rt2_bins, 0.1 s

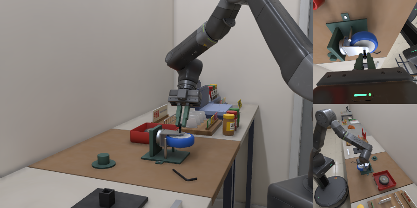R 557 140 125, -36 39 -85, -75 -66 2, 12. Base. Camera -367 689 375, 88 -43 -17, -44 -90 -1

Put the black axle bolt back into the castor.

0 128 128 126 128 128 128 240 128 128 128
